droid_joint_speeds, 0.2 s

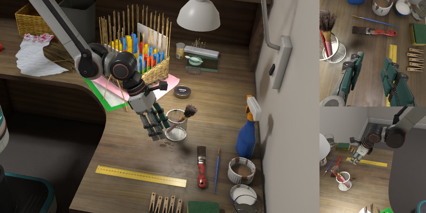R joints 0 49 147 -4 60 5, 783 -20 888, 50 -7 -87, -9 -100 3, 49. Torso joints 147. Camera 905 -893 1661, -11 78 -61, 98 17 4

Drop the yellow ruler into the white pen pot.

[0.23, 0.18, -0.30, 0.22, 0.63, -0.39, 0.57, 0.000]
